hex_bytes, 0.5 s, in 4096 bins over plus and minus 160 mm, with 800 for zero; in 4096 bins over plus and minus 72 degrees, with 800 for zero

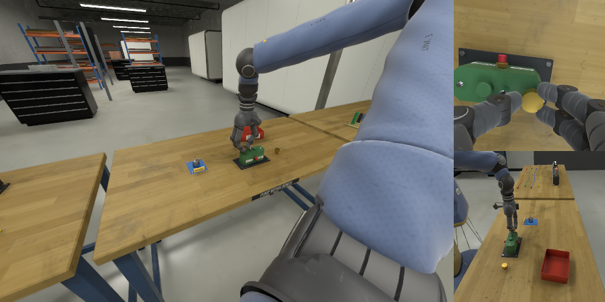R 83 372 656, 0 100 1, -87 1 -50, 16, tips 0 -19 176, 15 18 177, -15 19 177. Camera 475, 0 52 85, 100 0 0

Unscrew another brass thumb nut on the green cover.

7E580A7FC801807230FE3800800800800800800800800800
